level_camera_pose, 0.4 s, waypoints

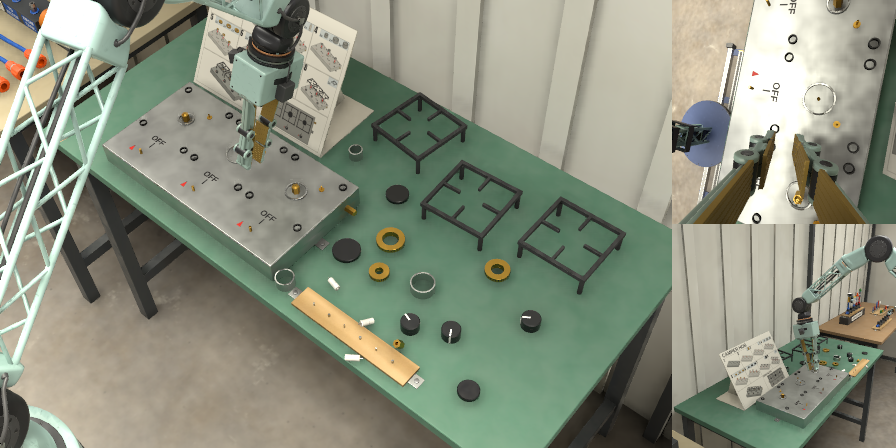R -259 1302 1255, -27 95 -16, 59 29 75, 28. Camera 1435, -5 78 63, 100 6 0
R435825564473595484559529575028

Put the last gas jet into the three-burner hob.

R461830536458586473521539590028
